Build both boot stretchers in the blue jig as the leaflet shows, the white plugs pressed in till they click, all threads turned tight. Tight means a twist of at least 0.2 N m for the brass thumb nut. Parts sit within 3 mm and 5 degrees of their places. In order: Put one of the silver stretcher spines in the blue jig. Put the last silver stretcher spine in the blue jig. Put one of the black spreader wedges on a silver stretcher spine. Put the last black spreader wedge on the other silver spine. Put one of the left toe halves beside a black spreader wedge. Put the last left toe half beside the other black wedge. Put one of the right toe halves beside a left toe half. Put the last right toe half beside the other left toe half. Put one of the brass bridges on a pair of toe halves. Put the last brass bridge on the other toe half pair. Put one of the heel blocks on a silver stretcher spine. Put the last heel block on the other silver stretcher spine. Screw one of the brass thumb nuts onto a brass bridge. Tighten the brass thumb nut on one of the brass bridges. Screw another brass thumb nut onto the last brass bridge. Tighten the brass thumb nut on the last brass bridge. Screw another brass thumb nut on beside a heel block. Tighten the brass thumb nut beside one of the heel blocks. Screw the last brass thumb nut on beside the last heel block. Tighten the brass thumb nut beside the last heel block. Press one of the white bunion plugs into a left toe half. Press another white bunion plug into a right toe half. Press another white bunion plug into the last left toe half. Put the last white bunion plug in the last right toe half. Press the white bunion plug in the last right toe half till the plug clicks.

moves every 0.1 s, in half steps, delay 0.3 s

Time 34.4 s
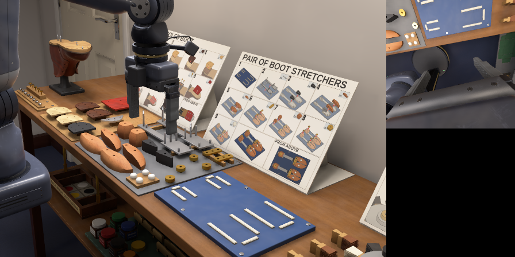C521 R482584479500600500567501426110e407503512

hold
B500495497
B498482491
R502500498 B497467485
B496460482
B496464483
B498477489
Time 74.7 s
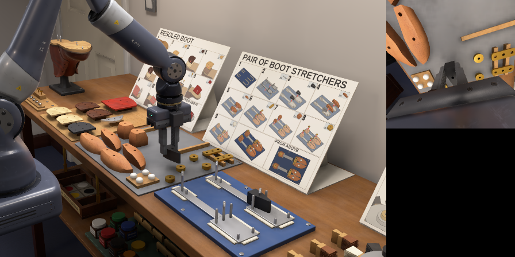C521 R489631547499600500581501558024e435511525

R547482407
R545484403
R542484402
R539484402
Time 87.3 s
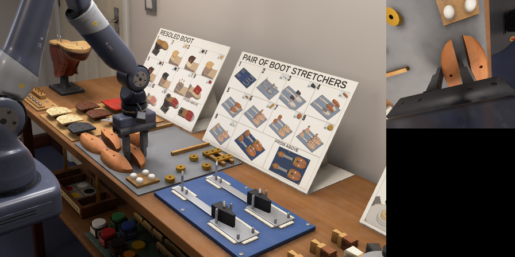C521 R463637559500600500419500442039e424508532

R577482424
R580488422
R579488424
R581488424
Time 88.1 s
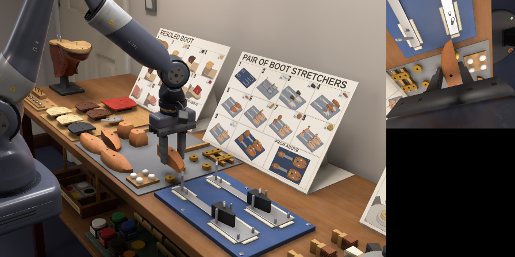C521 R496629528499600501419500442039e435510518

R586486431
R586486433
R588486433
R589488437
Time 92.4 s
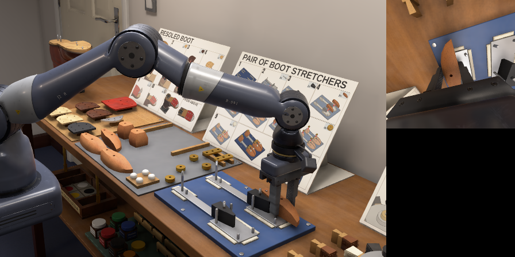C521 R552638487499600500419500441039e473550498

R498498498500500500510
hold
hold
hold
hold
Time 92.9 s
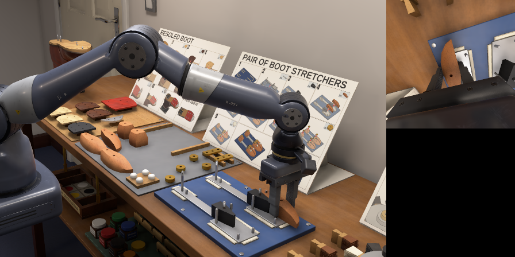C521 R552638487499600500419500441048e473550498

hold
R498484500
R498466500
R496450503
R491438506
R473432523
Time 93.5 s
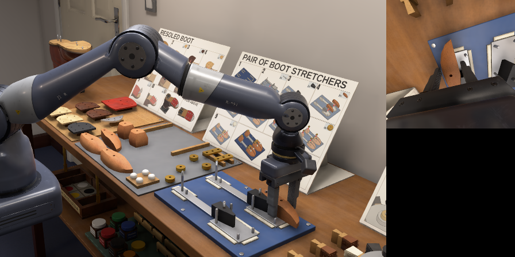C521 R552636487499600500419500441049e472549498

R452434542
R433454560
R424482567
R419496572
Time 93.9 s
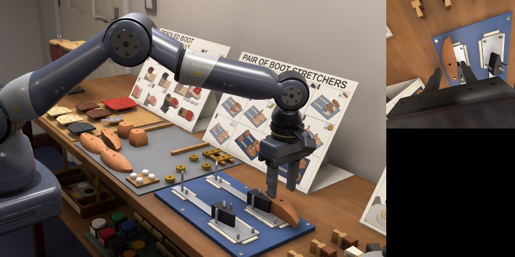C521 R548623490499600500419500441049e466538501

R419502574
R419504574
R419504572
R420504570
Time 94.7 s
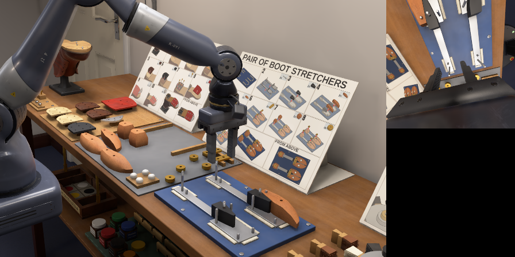C521 R513621523500600500419500441049e443514515

R420504570
R420504570
R419504572
R421504574
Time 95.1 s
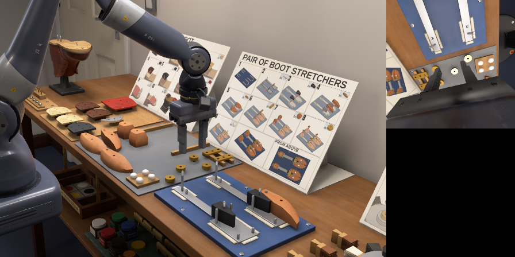C521 R498622537500600499419500442049e432509521

R421504572
R420504570
R421504572
R423504572
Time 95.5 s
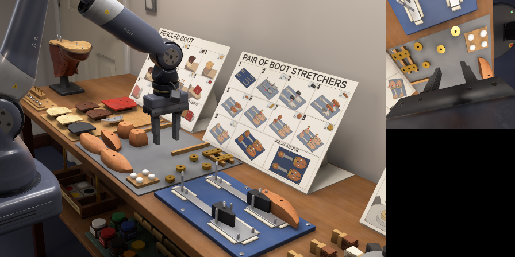C521 R480623553500600499419499442049e423506526

R423504572
R422504570
R422506570
R424514569
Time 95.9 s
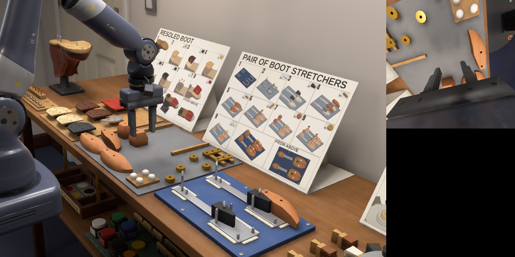C521 R463624569500600499419500442049e416505531

R432524564502500502500
R455530544
R479530520
R493518507
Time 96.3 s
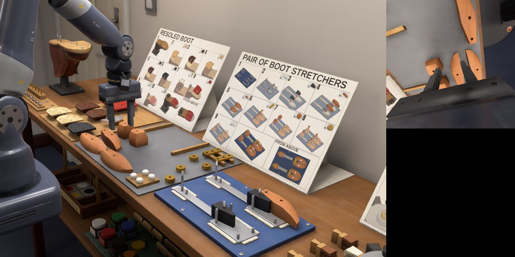C521 R445627586500600499419500442049e412506539

hold
hold
hold
hold
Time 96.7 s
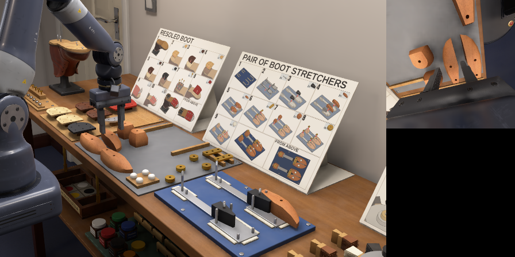C521 R442631589500600500419499442049e412507542

hold
R504500497
hold
R502500498
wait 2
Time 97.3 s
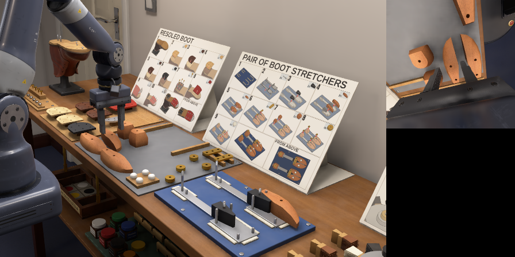C521 R442631588500600500419500442049e413507542

R500508498
R499520496
R499530496
R500536498
R498532498
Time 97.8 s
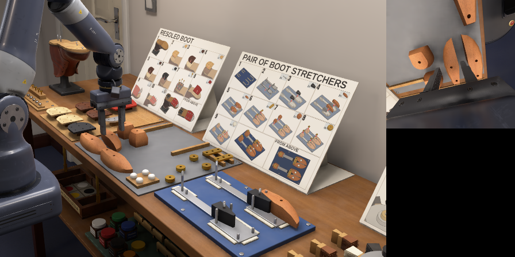C521 R442634588500600500419500442049e414508544

R498524498
R500512498
hold
hold
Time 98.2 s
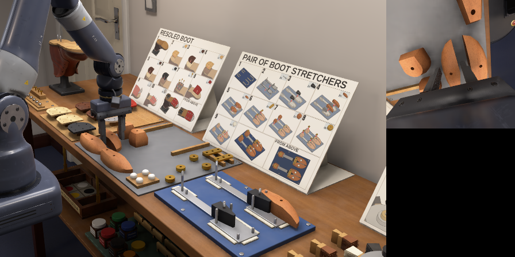C521 R442640588500600500419499442049e416511548

R500498500500500500460
R500498500500500500460
R500500498500500500460
R500500498500500500490
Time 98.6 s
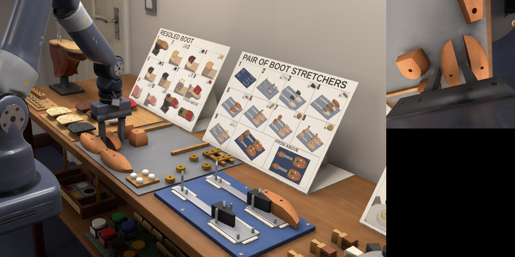C521 R442641588500600500419499442044e417511548

R500500498500500500490
R500500498500500500490
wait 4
R500482498
R501462496
R510440488
R522428476
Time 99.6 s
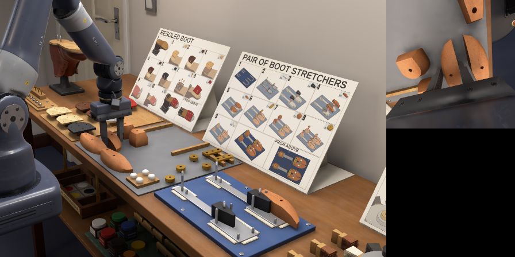C521 R442640588499600500419499442039e416511547

R545448452
R565480430
R576496420
R578496418
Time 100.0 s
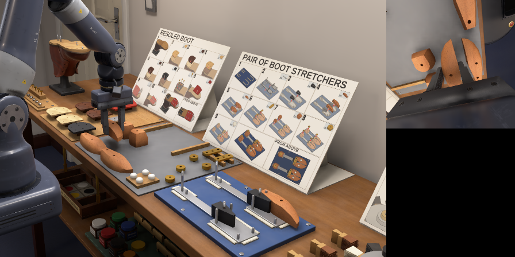C521 R446628585500600500419500442039e413505537

R578496418
R580496418
R578496418498500498500
R578496418
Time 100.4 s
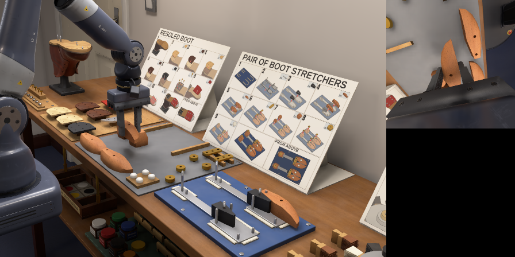C521 R462626568499600500419499442039e418505530

R576496420
R578498418
R576496419
R575496417
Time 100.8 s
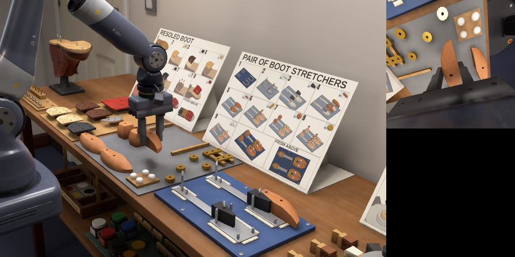C521 R478625551499600500419499442039e426506524

R571496417
R569496416
R566496412
R564494410
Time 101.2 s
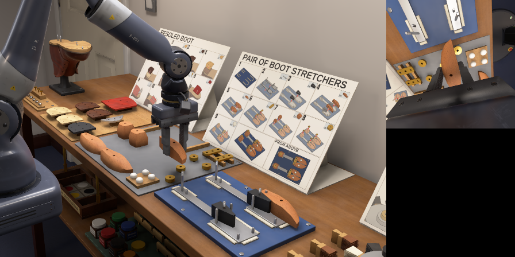C521 R495625533499600500419499442039e434510518

R562494409
R560496407
R553496406
R551496404
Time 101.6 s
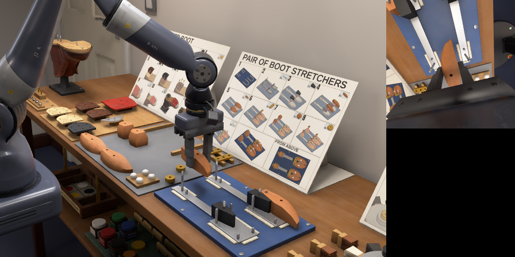C521 R511624511499600500419500442039e443514510

R548494401
R546496401
R545498403
R542502412
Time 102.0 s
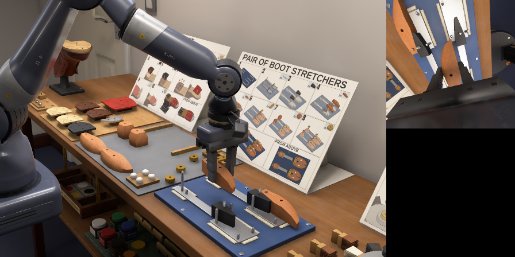C521 R521623493499600500419500442039e450521500

R527514443
R512526474
R501520494
hold
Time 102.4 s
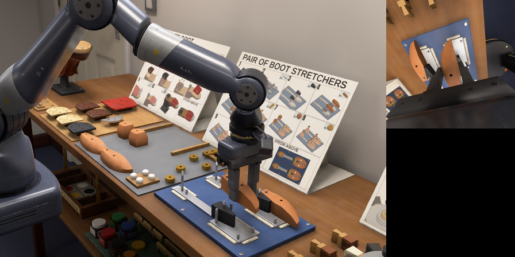C521 R530624473499600500419500442039e457529492

hold
hold
hold
hold
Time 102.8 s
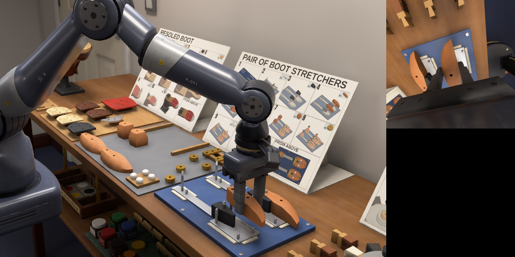C521 R531627471500600500419500442039e458530491

hold
R496498503
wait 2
R498498500
hold
R498500500
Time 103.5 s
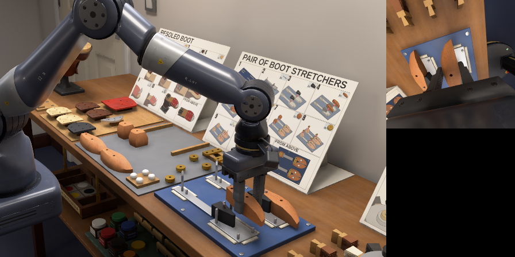C521 R531627472500600500419500442039e458530491

R498506500
R498510500
R498508500
R498504500
R500504500
hold
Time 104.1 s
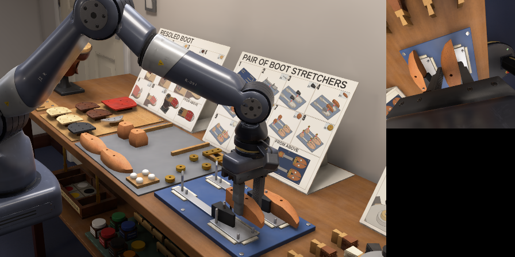C521 R531629472500600500419500442039e458530491

hold
R498498500
hold
hold
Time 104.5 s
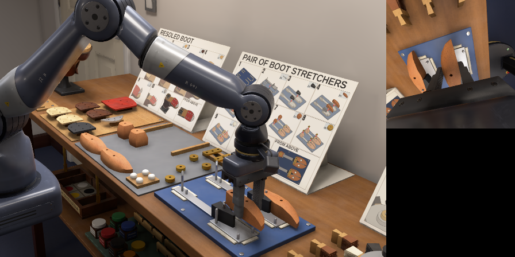C521 R531630472500600500419500442039e458531491

R498506500
R498514500
R498520500
R498522500
R498520500
R498516500
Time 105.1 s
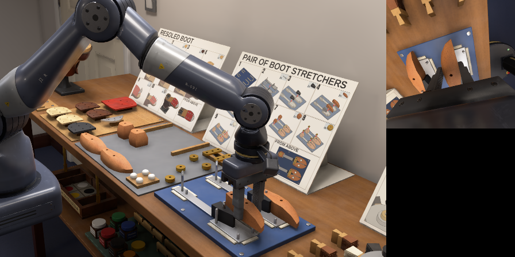C521 R531632472500600500419500442039e459532491

R498514500
R498512500
R498506500
hold
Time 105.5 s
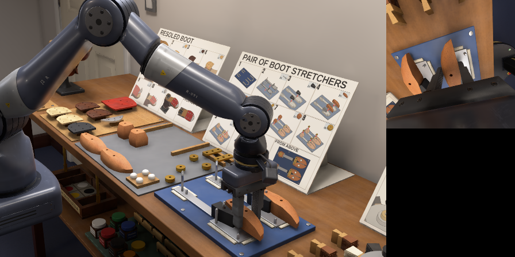C521 R531637472500600500419500442039e461533490

hold
R498500500500500500510
hold
hold
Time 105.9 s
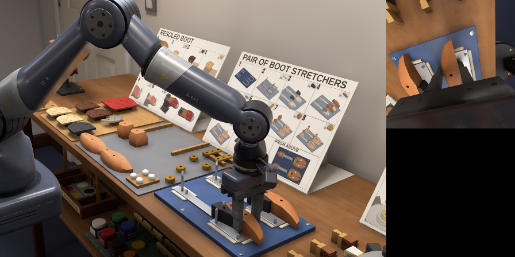C521 R531638472500600500419500442041e461534490

R500498500
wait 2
R498484500
R498466500
R496448503
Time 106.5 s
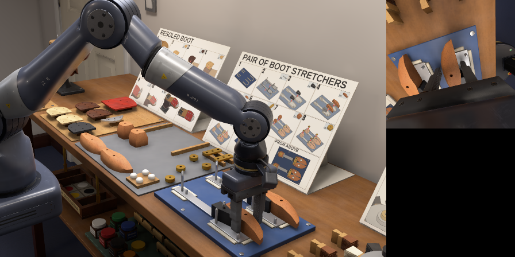C521 R531638472499600500419500442049e461534490

R491440508
R474432525
R455438544500500500503
R437460559500500502500
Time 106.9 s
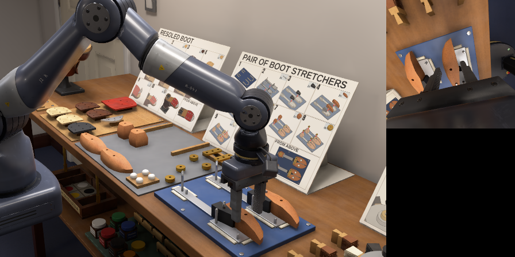C521 R530628472500600500419500442049e457529492

R425484571499500504500
R421498574
R421504574498500502500
R421506574498500502500
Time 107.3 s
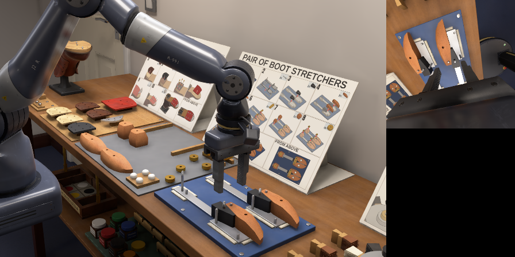C521 R516620487498600499419498442052e446518498

R423506576499500504500
R423506574499500504500
R421506574
R423504574498500502500
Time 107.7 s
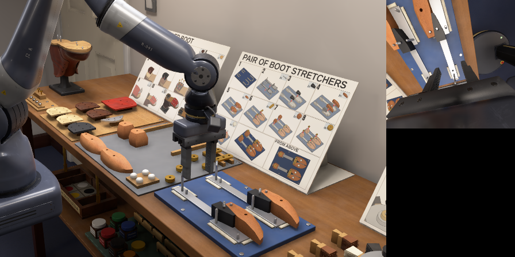C521 R501621501497600498419496442052e436510506

R423506576
R425506573499500504500
R423506574
R423506574
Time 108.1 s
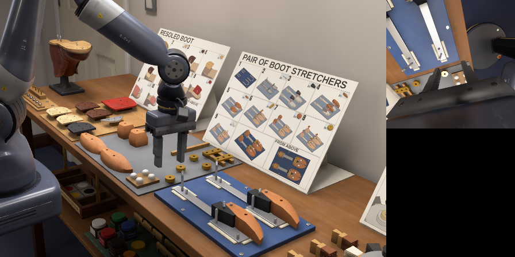C521 R482622519495600496419494442052e425505513

R423506574500500502500
R423506576499500504500
R423508574499500504500
R427516571499500504500
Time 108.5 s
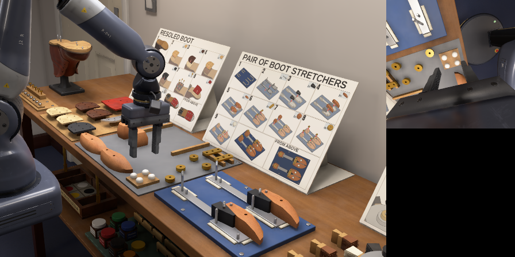C521 R468623533494600495419492442052e417502518

R436526563
R459530543
R477530522
R493518507
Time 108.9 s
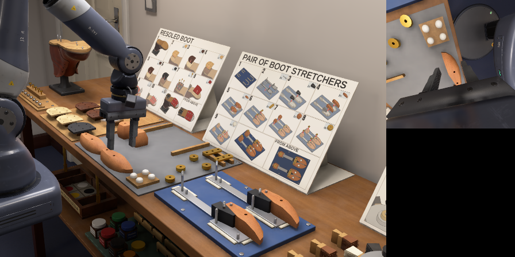C521 R452627548492599493419489442052e413502523

hold
hold
hold
hold
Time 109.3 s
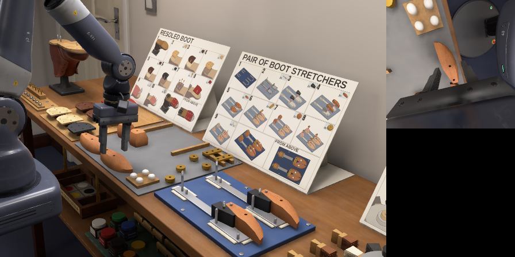C521 R449631551491599493419489442052e415503526

hold
R502500498
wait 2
R502500500
hold
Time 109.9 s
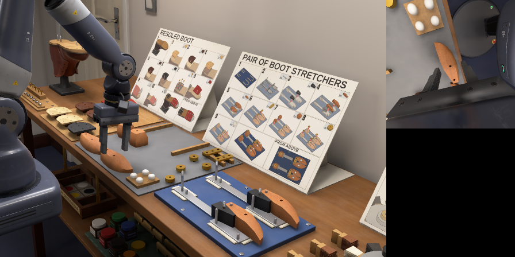C521 R449631551491599494419489442052e415503526

hold
R500506498
R500512498
R500520498
R500524500
